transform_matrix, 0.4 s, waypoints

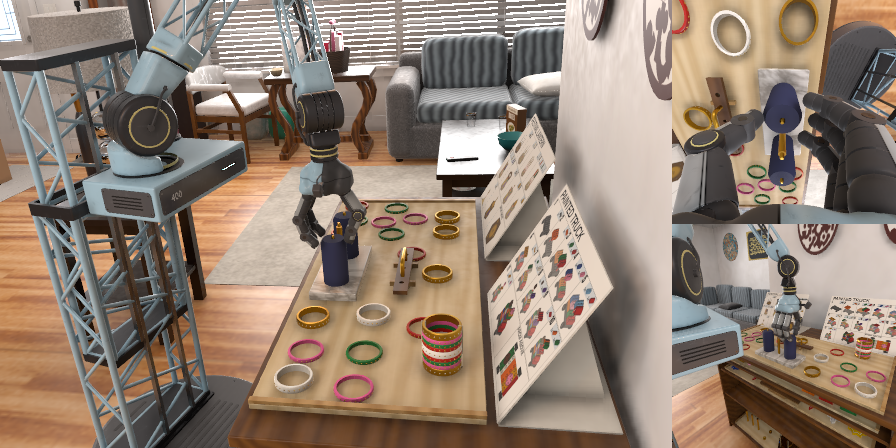R 478 76 155, 1 0 -100, -98 -19 -1, 61, tips 0 -40 176, 30 33 177, 0 44 178, -30 33 177. Base. Camera 1045 -1045 723, -41 82 -40, 91 41 -7
matrix: 0.192 -0.981 0.006 0.478 -0.981 -0.192 0.002 0.076 -0.001 -0.006 -1.000 0.155; gripper: 0.061; thumb: 0.000 -0.040 0.176; index: 0.030 0.033 0.177; middle: 0.000 0.044 0.178; ring: -0.030 0.033 0.177
base: 0.000 0.000 0.000

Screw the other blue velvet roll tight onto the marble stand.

matrix: 0.750 -0.661 0.005 0.479 -0.661 -0.750 0.005 0.076 0.000 -0.007 -1.000 0.162; thumb: 0.000 -0.042 0.176; index: 0.030 0.038 0.178; middle: 0.000 0.041 0.178; ring: -0.030 0.038 0.178
